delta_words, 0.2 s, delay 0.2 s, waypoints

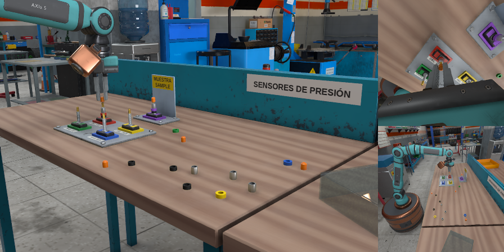R -274 205 1189, 0 100 0, 99 0 14, 11. Camera 296, -1 25 97, 100 2 0

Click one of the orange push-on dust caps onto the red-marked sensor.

R down 20 close 11
